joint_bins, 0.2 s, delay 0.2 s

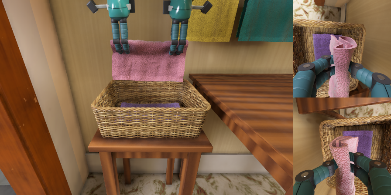R joints 109 43 -66 74 -105 87 54, 661 -91 919, 30 -1 -95, -96 0 -30, 3, tips 0 -10 143, 12 10 145, -12 11 146. L joints 119 44 -82 74 -94 78 57, 657 74 921, 29 -1 -96, 96 -1 29, 5, tips 0 12 143, 12 -9 145, -12 -9 145. Torso joints 395. Base. Head 0 24. Camera 190 0 955, 91 0 -41, 0 -100 0

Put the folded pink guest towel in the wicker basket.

124 125 124 122 118 117 127 0 128 128 128 128 128 128 128 128 128 123 122 125 120 119 117 128 0 128 128 128 128 128 128 128 128 128 128 128 128 128 128 128
